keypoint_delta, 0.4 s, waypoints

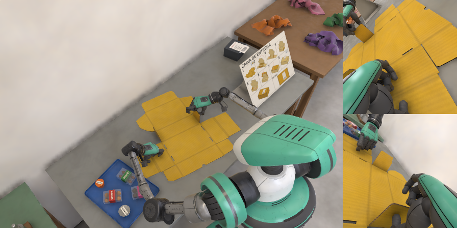R 32 1321 1038, -44 90 -6, -89 -44 -12, 30, tips 16 16 107, 16 78 108, 6 44 74, -10 40 66, -21 39 59. L -190 1379 786, -1 100 1, -83 0 -56, 29, tips 16 -16 107, 16 -77 108, 6 -44 75, -10 -40 66, -22 -39 60. Base. Camera 1378, -6 78 62, 100 7 0

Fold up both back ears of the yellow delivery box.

R466533478469489495482483496t500500500i500500500m500500500r500500500l500500500 L500506500497500497504500501t499501501i499497501m500500500r500500500l500500499 B500500500
